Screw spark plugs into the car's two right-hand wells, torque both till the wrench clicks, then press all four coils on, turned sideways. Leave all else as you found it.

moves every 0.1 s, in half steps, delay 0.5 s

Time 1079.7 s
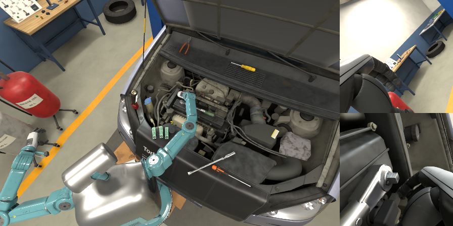C562 R519793452532583546415504552038t512510624i516582626m506545563e521738350 L297721337483587547529550419046t515484624i521423625m504423625e286723233

Rt502498500i500503500m500498507
Rm500500506
Rt501502500m500501504
Rt501501500m500501503
Rt500501500i500499500
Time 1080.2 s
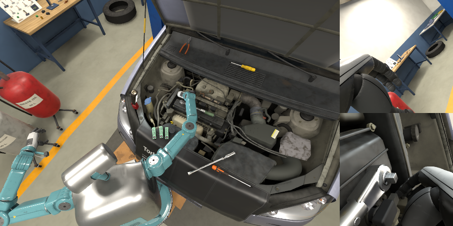C562 R519792452532583546415505552047t513504624i515589625m506544566e521738350 L297721337483587547529550419046t515484624i521423625m504423625e286723233

hold
hold
R500492500
R500482497
R500460494
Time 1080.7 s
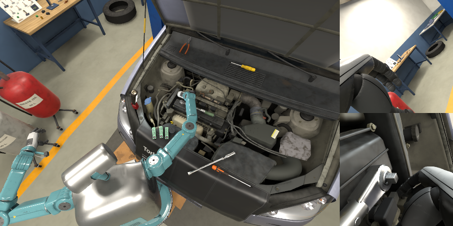C562 R519792451532583545415505552048t515504624i515590626m506543574e521738350 L297721337483587547529550419046t515484624i521423625m504423625e286723233

R501438492
R503416482
R503402470
R515402450502500499500
R527414431
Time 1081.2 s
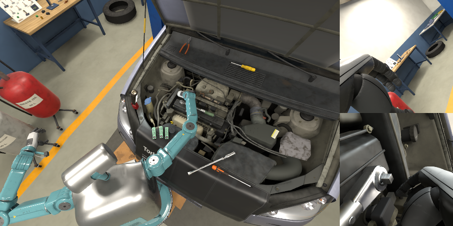C562 R519790451532583545415505552047t515504624i515589625m506544574e522737349 L297721337483587547529550419046t515484624i521423625m504423625e286723233

R541432413502500499500
R551448400503500500500
R555458390503500500500
R557460386502500499500e543482388
R557460386502498499500e531488390
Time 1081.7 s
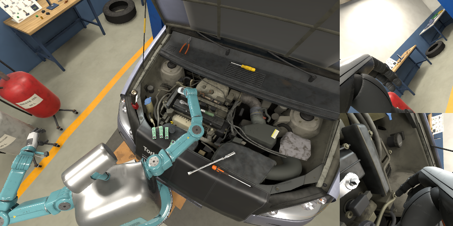C562 R521767443533582546415505552047t515504624i515589625m506544574e530729342 L297721337483587547529550419046t515484624i521423625m504423625e286723233

R557460389502498499500e522496388
R558460388502500499500e513498393
R558460388503500500500e505502397
R557462392503500500500e499506408
R554464397502500499500
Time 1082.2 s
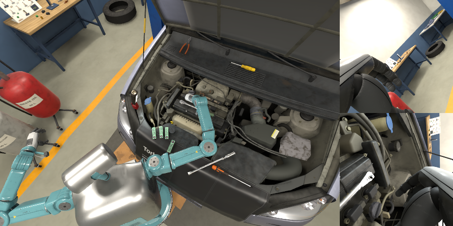C562 R535753415535580548415505553047t515504624i515589625m506544574e545723315 L297722337483587547529550419046t515484624i521423625m504423625e286723233

R542470418502498499500
R529478442
R519488470500500500500
hold
R502498499
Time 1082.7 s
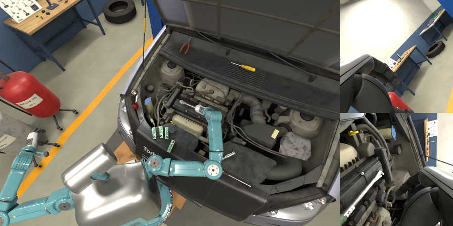C562 R550743386536578551415504553047t515504624i515589625m506544574e548723287 L297721337483587547529550419046t515484624i521423625m504423625e286722233

hold
hold
hold
hold
hold
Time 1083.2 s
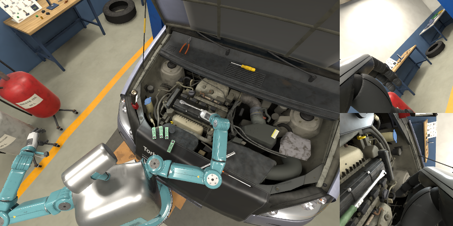C562 R555739376536578552415504552047t515504624i515589625m506544574e546725277 L297721337483587547529550419046t515484624i521423625m504423625e286723233

hold
hold
hold
hold
hold
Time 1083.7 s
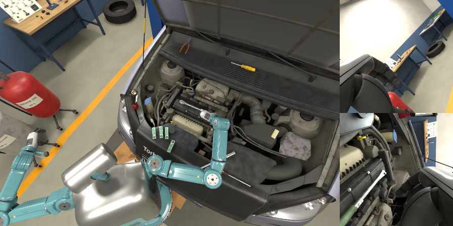C562 R555739376536578552415504552047t515504624i515589625m506544574e546724277 L297721337483587547529550419046t515484624i521423625m504423625e286723233

hold
hold
hold
hold
hold
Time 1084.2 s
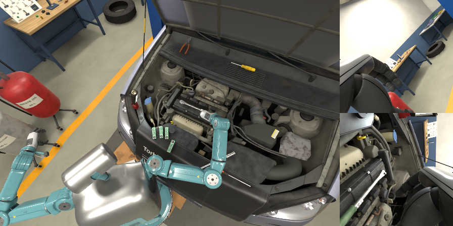C562 R555739376536578552415504552047t515504624i515589625m506544574e546724277 L297721337483587547529550419046t515484624i521423625m504423625e286723233

done
